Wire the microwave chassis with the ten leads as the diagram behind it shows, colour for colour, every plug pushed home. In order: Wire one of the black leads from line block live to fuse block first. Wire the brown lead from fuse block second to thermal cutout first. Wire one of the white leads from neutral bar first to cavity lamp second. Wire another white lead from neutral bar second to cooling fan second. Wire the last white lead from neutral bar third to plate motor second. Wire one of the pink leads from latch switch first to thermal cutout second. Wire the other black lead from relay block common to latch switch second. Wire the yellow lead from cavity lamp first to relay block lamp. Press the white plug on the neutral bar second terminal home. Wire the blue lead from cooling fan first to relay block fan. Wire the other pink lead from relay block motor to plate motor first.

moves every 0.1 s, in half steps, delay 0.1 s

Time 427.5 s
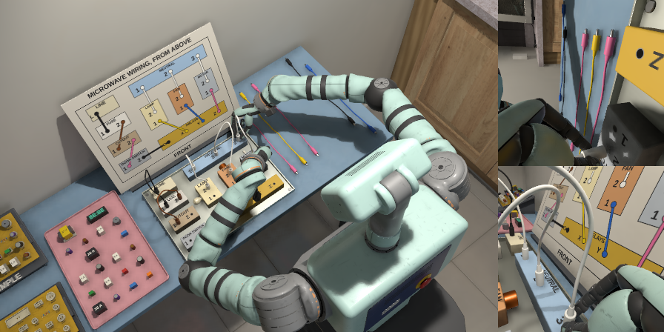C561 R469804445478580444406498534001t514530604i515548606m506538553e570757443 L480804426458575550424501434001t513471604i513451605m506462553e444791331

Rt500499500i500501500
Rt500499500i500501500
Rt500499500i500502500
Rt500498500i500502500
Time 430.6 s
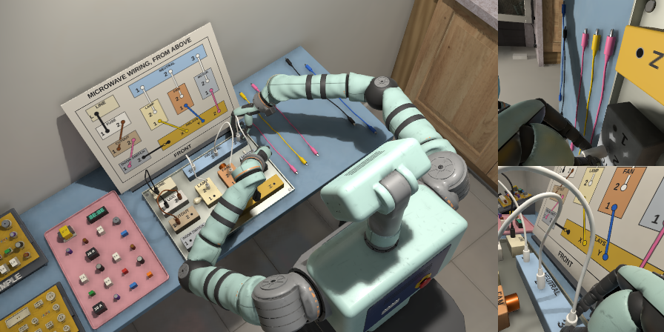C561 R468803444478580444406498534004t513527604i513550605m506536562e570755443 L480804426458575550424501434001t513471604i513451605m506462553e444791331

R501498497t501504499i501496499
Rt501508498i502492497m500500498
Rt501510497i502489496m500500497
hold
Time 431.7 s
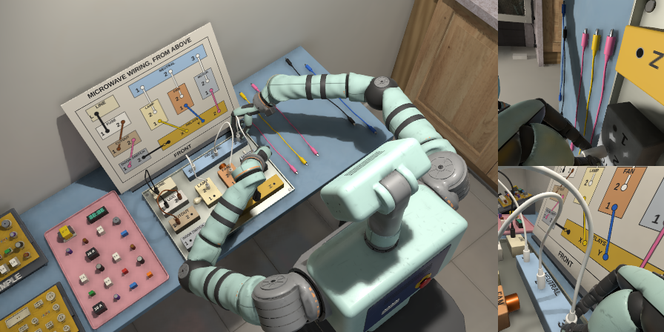C561 R468803444478580444406498534001t513528604i513548605m506537556e570756443 L480804426458575550424501434001t513471604i513451605m506462553e444791331

L499508498t504476489i504523488
Rm500500498 L499508498t505476489i504524488
L499510498
L499512498
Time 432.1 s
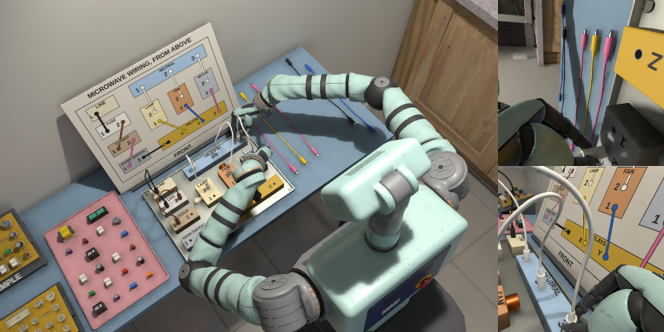C561 R468803444478580444406498534001t513528604i513548605m506537554e570756443 L480804426458575550424501434000t512469604i514452605m506462553e444792331

L497512499
L496514498
L495516498
L495514498
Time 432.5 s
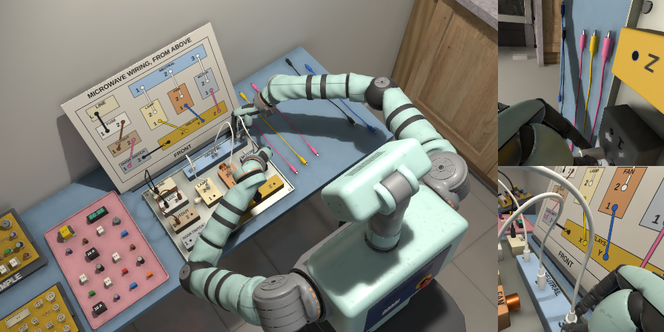C561 R468803444478580444406498534001t513528604i513548605m506537553e570756443 L481805426458575550424501435000t511469604i513451605m506462553e445792331

L497510499
Lt508478490
hold
hold
R500500500t502516494i503484493m500501500 L497508499i504523489
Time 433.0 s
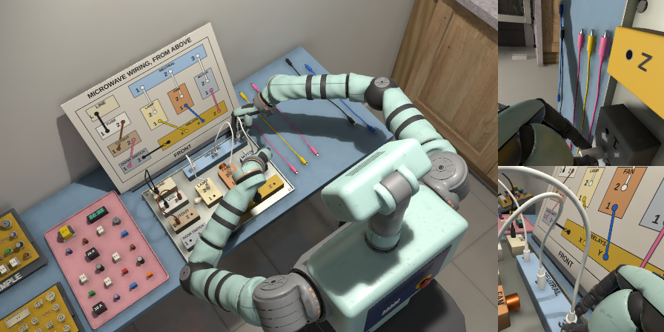C561 R468803444478580444406498534001t513528604i513548605m506537553e570756443 L480806426458575551424501435000t511469604i513451605m506462553e445792330

R500502500t503520492i504480491 L497506499t508479491i504522490
Rt503521492 L500504500
R501504497t502520492i504480491 L500504500t508480492
R501506497m500500499 L500502500i504521490
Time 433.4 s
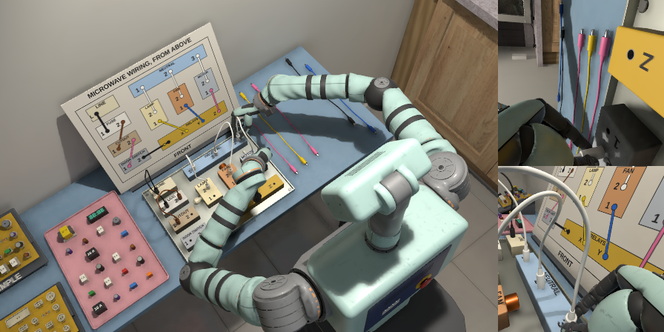C561 R468803444478580444406498534001t513529604i513547605m506538553e570756443 L480806426458575550424501434000t512469604i514451605m506462553e445792331

R502506499 L501502502t508481492
R502506499 Li504520491
L500502500
hold
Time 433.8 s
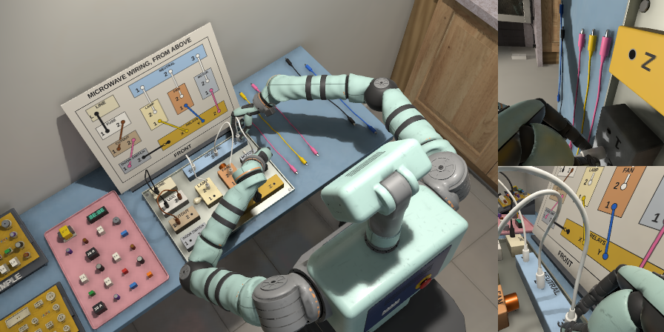C561 R468804444478580444406498534001t514529604i513547605m506538552e570756443 L480805426458575550424501434000t513470604i513452605m506462553e445792331

hold
R501508497
R502510496
R503512498
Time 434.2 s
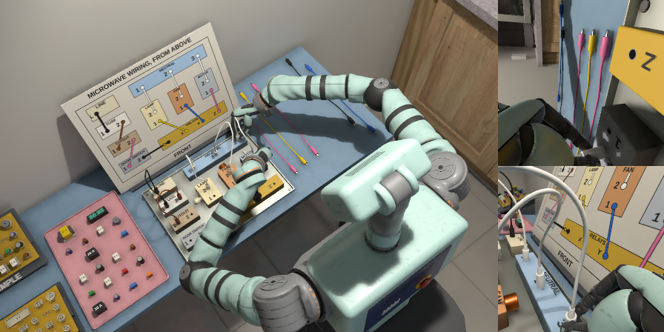C561 R468804444478580444406497534001t515529604i513547605m506538552e569756443 L480805426458575550424501434000t513470604i513452605m506462553e445792331

R503514498
R503516498
R503516498t498520492i504479490
hold
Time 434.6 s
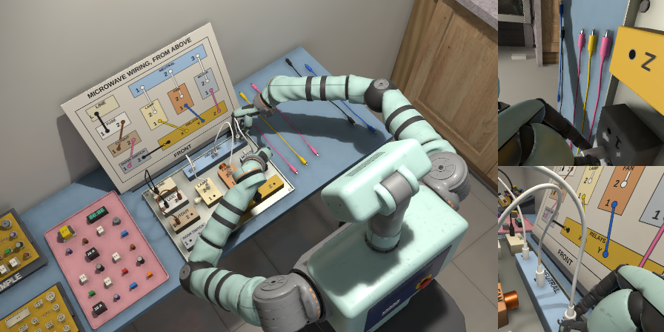C561 R468805445478580444406497534000t516530604i513548605m506538552e570757443 L480805426457575550424501434000t513470604i513452605m506462553e445792331

R501508497
hold
hold
R501502497 L500500500
R501500497t498515494i503484493 L503500501t506485494i503514494
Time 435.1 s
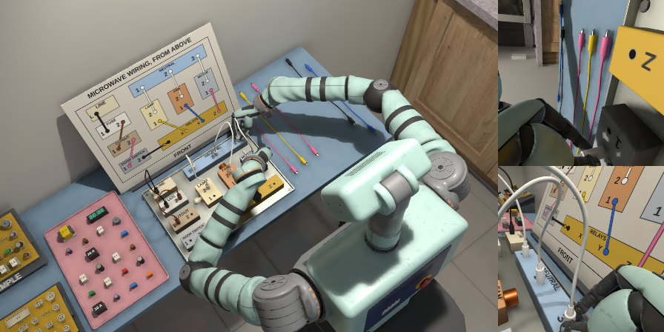C561 R468806445478580444406497534000t515530604i514548605m506538552e569758443 L480805426458575550424501434001t513470604i513452605m506462553e445792331

R501500497t500505498i501494498 L503500501t502495499i501505499
Rt500499500i499500500 Lt499500500i500499500
Rt500499500i497501500 Lt500501500i499498500
Rt500499500i499502500 Li499498500
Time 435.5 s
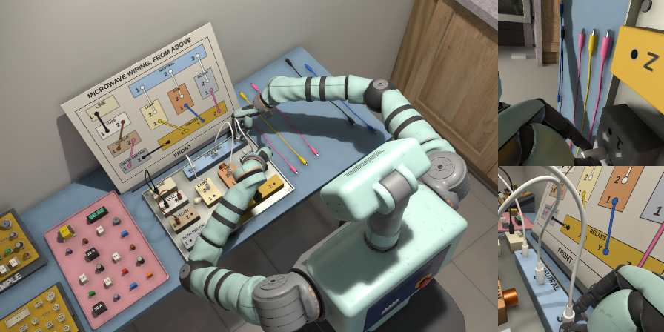C561 R468806445478580444406498534003t515528604i515549606m506538552e569757443 L481805426458576550425501434003t512473605i514451605m506462553e445792331

Rt500498500i499502500 Lt500501500i499497500
Rt500495500i499507500m500500502 Lt500504500i499494500m500500501
Rt499494500m500499505 Lt501505499m500500502
Rt499497500m500499506 Lm500501506
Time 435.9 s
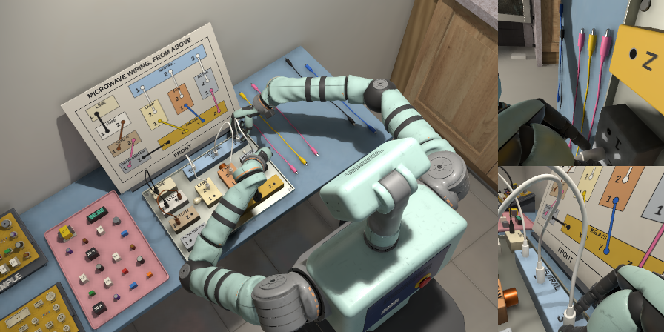C561 R468806445478580444406498534008t515524604i514553606m506538553e569757443 L481806427458576550425501434008t512475605i513447605m506462553e445792331

Rm499500505 Lt500502500m500501504
R502494499t499501500m499500505 L502494496m499501506
R507476508 L507478489
R510456517 L515458482t500499500m500500504
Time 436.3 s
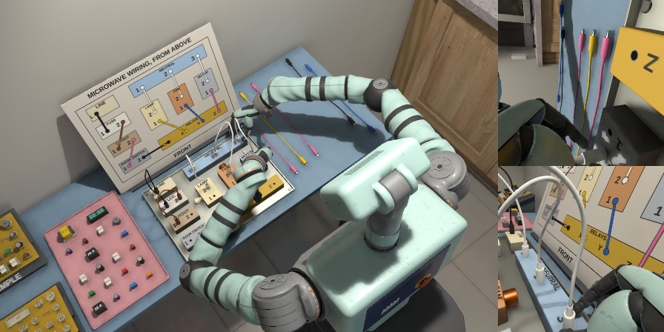C561 R468805445478580444406498534012t514522604i513557606m505537560e570757443 L481805426458576550425501434012t513478604i512444605m505464559e445792331

R511438519t499500500i499500499m500500502 L519438478m500500502
R511424519 L518426478e492474523
R509420516502498499500 L517424481497500499500m500499501
R508426514506496499500 L516428484496500498500
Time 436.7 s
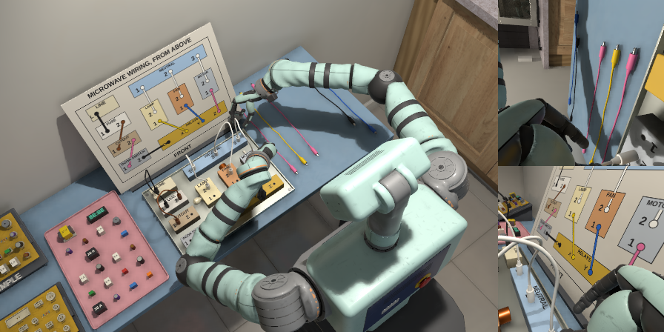C561 R470791450478580444406498534011t513523604i513556605m505536562e572751444 L484791422458576550425501434011t513478604i513444605m505464562e443788334

R509432511509496500500 L517434486493500495500
R508438507512494500500e498460501 L515440487491502492500
R509450504518490499500 L515452487487502489500
R510462501522488499500 L516462488483502487500
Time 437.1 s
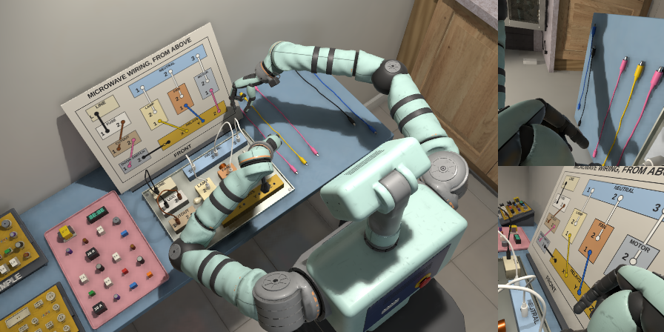C561 R472777452481585450405495529011t513523604i513557605m505537563e573741445 L488778419462580546424501435011t513478604i513444605m505463562e440778341

R511474499525486500500 L515474489480502486500
R511482496530486499500 L516484491479502484500
R510486494531486498500 L516488491478502482500
R510486494531484498500 L516488491476502482500
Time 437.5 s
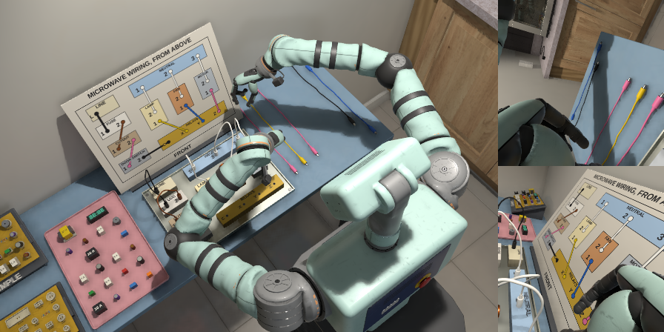C561 R474773453486593467402491518011t513523604i513557605m505537563e574736445 L492773417472590533423500436011t513478604i513444605m505463563e439769345

R510486494530484499500 L516488491476502482500e504484516
R511488496530484499500 L516488491478504482500
R511488496531484498500 L517490493478504482500
R510488494531484498500 L516490491478502482500
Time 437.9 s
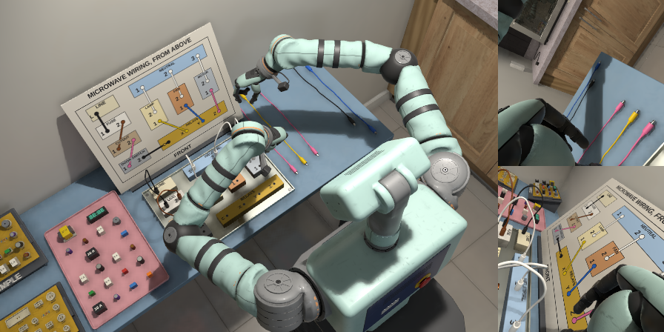C561 R477771453489599489401489503011t513523604i513557605m505537563e576732445 L495772414486598517422499438011t513478604i513444605m505463563e439764348

R512488493531484498500 L516490491478502482500
R512488493531484498500 L516490491477502483500
R512490493530484499500e506484499 L516490491477502483500
R511490496530484499500 L516490491478502482500
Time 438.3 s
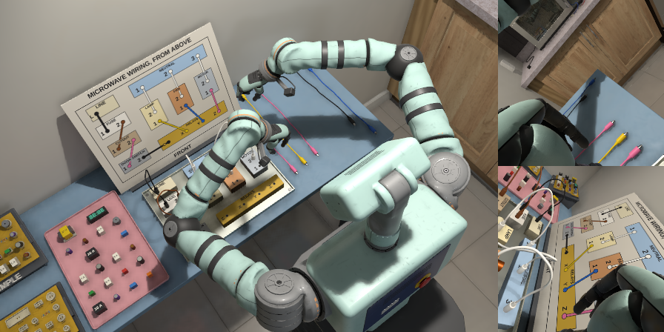C561 R479769453490599512401491489011t513523604i513557605m505536563e579728445 L499770412499600499421498439011t513478604i513444605m505463563e440761351

R511488496531484498500 L516492491478502481500
R512490493531484498500 L514490492478502482500
R512490493530484499500 L516490491478504482500
R511488496530484499500 L516492491477504483500
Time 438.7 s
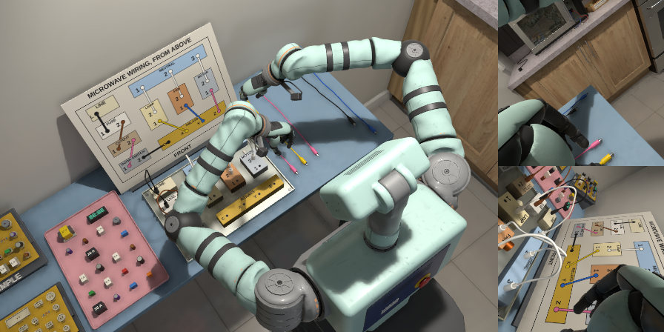C561 R481767453488593534403496475011t513523604i513557605m505537563e582724445 L503768410512598482419499441011t513478604i513444605m505463563e441759353

R511490496531486498500 L516492491477502483500
R511492496530486499500 L514492492479502484500
R507494496516490500500 L509494495487500489500
R502496496504498500500
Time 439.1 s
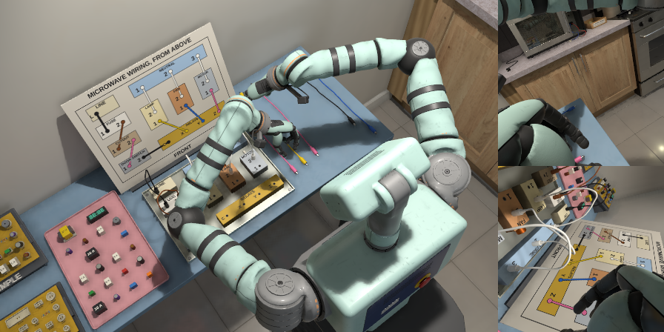C561 R483765453483584551407503464011t513523604i513557605m505536563e585723445 L506767408523591466418500443011t513478604i513444605m505463563e442758355

hold
hold
hold
hold
B501496500
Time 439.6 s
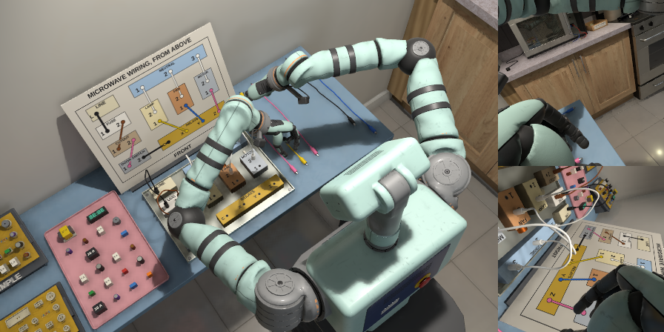C561 R484765453483584552407504465011t513523604i513557605m505536563e585723445 L506767408524590465418500442011t513478604i513444605m505463563e442758355

B503484501
R505498502 B505469502
B508457503
B509452503
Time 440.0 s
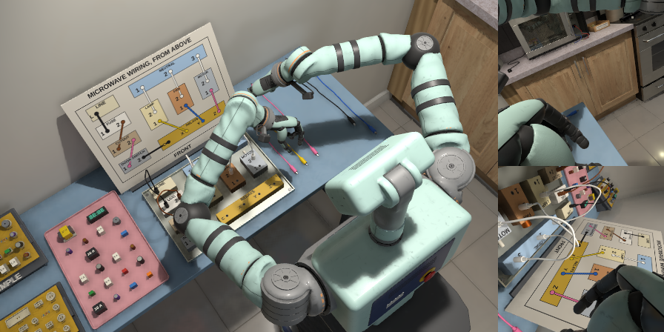C561 R489765459484584552407504464011t513523604i513557605m505537563e590723450 L511767414525590466419501442011t513478604i513444605m505463563e448758360

B508454503
B507462502
B505477501
hold
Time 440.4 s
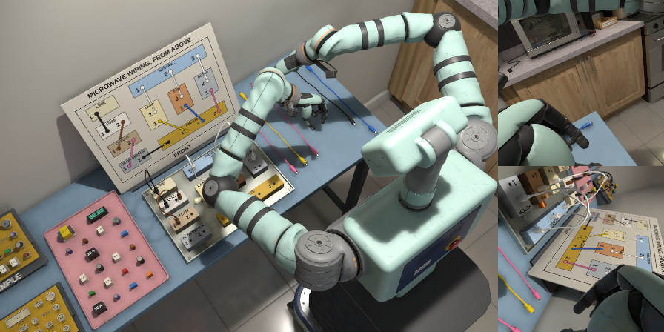C561 R504765474482584551407503463011t513523604i513557605m505537563e602723465 L527767430524590465419499441011t513478604i513444605m505463563e461758373

hold
hold
hold
hold
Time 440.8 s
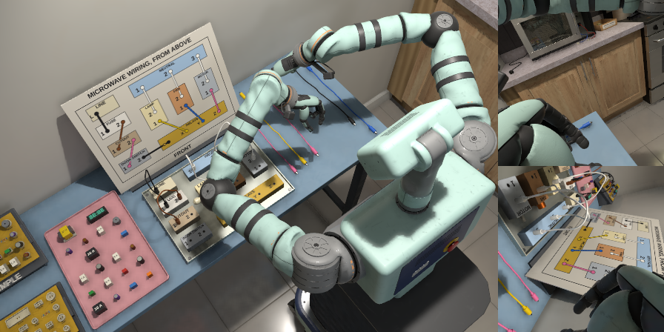C561 R501765472483584552407504463011t513523604i513557605m505537563e603722466 L525767428525591466419500441011t513478604i513444605m505463563e462758374

hold
hold
hold
hold
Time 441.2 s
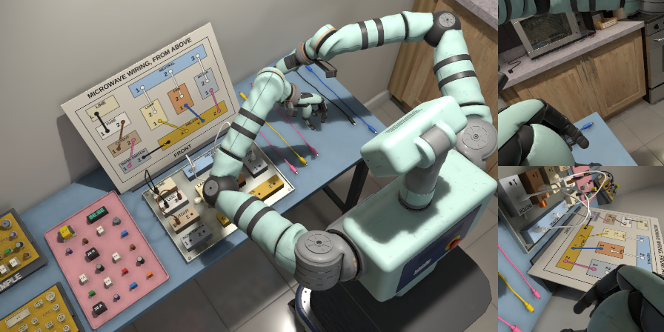C561 R503765474483584551407503463011t513523604i513557605m505537563e604723466 L526767429525590465419500441011t513478604i513444605m505463563e462758374

hold
R488534516505494504500t500499500 L501530506500502500500
R474570535511486507500 L502562515
R467582544513484511500 L501572518500502500500
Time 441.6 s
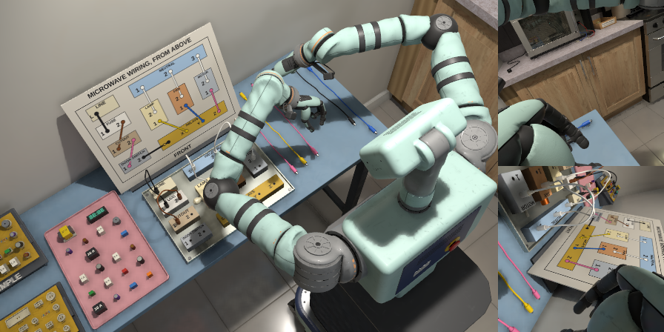C561 R500770476480582553408503460012t513522604i513557605m505537563e603725467 L526772429525590465418500442011t513478604i513444605m505463563e463760374

R466582542513484511500 L498572517
R467580539515484510500 L499570514503504501500
R469580538516484512500 L501570513
R471578537513486511500 L501568513500502500500
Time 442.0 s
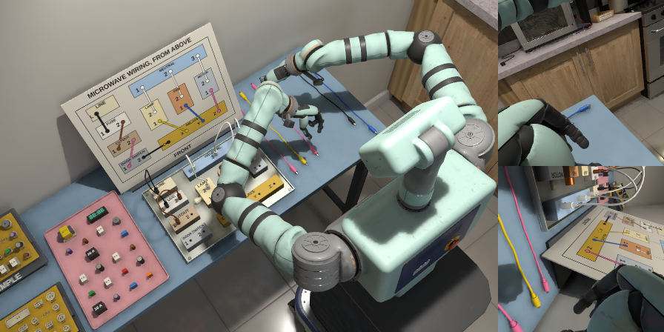C561 R492789486467575557414501450012t513522604i513557605m505537563e598740468 L525789434524591465417500444011t513478604i513444605m505463563e466770374

R472576536512486509500 L500566512500502500500
R475568533512488509500 L499560510e525538500
R476560527511490507500 L499554507501502502500
R479552523508492507500 L502550503
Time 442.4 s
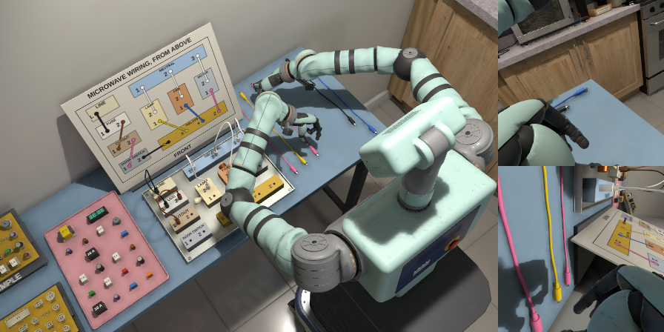C561 R485805494457568560419500441012t513522604i513557605m505537563e592754466 L525803437524590464416500445011t513478604i513444605m505463563e471778374

R484544521506496506500 L504542500
R489536513504498502500 L505534497
R494526506 L503526494
R498512501 L503514494
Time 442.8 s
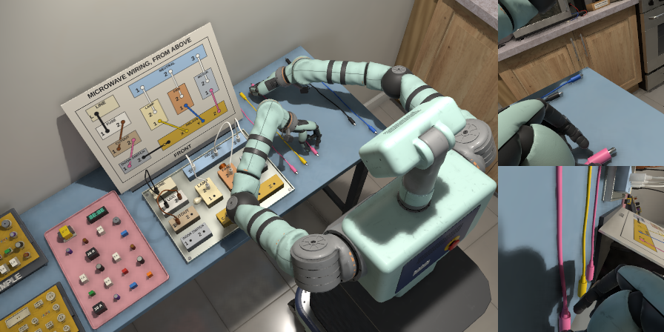C561 R482815499453565560421500438012t513522604i513557605m505537563e586767460 L526813437523590464416500446011t513478604i513444605m505463563e475783373

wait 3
R501496497
Rt501502500i500499500
Rt501505500i500497500
hold
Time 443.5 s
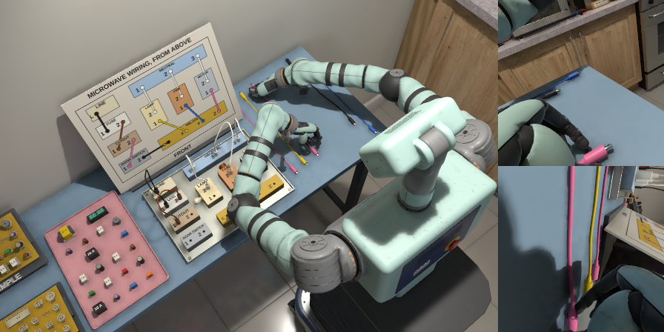C561 R481816499453564560421500438012t512522604i513557605m505537563e584769459 L526814437523591464416500446011t513478604i513444605m505463563e475785373

Ri500497500
Rt500504500i500496500
Rt500504500
Rt500504500i500496500
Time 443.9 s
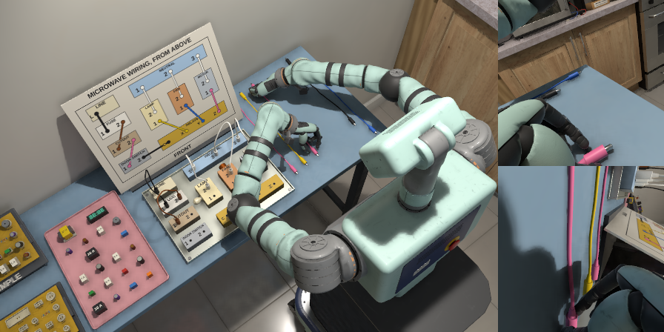C561 R481816499453564560421500438006t512526604i513554605m505537563e584769459 L526814437523591464416500446011t513478604i513444605m505463563e475785373

Rt501504500i501496500
Rt501504500i501495500
Rt501502499i501497499
Rt501507497i501492497m500500498
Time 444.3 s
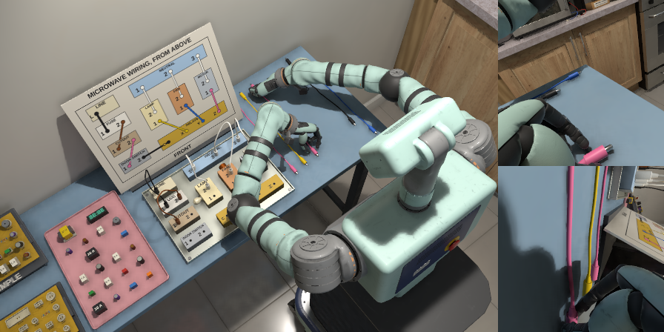C561 R481816499453564560421500438002t513530605i513552606m505537563e584769459 L526814437523591464416500446011t513478604i513444605m505463563e475785373

Rt501512495i502487495m500500497
Rt501513495i502486495
Rm500500497
hold
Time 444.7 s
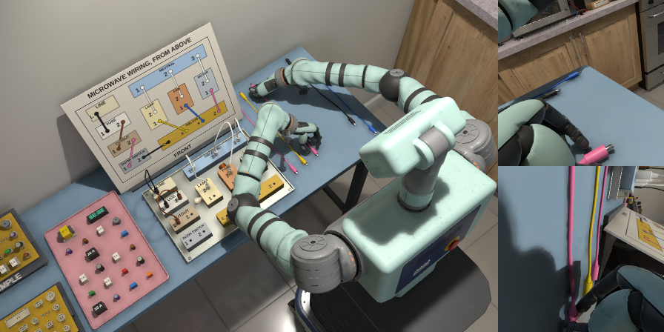C561 R481816499453564560421500438000t513531604i513550605m505537560e584769459 L526814437523591464416500446011t513478604i513444605m505463563e475785373

Rm500500497
hold
R502492496
R504472495m500500497
R504448491501502502500t501510497i502489496e513456518 L501498497502498499500
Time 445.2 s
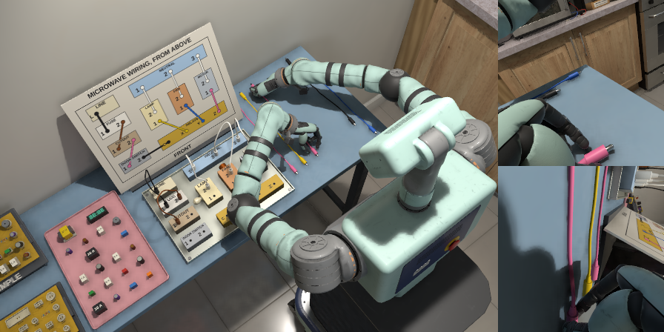C561 R481816499453564560421500438000t513531604i513550605m505537557e584768459 L526814437523591464416500446011t513478604i513444605m505463563e475785373

R509428483500504500500t500506499i501493498e519434526
R514414476500504500500t500505499i501494498m500501498e524424526 L502498495500498500500
R518410471500504500500t501507498i501493498 L502498495500496500500
R521406468t501509497i501491497
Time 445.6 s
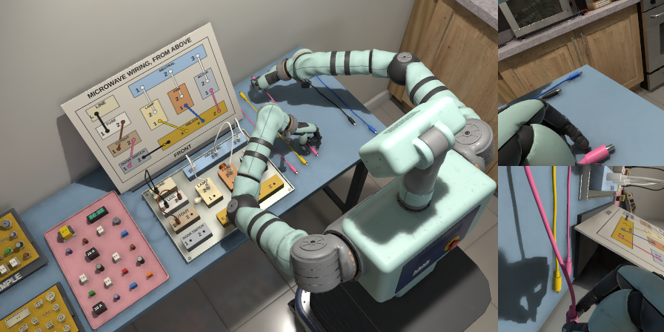C561 R483802497454564562420500440001t512530604i513550605m505537554e589754465 L526815437524591465417500445011t513478604i513444605m505463563e475785372

R524406461t502511496i502490496 L501498497500498500500
R528406456499502498500t501512496i502488496
R532408454t501513495i502487495
R532412452
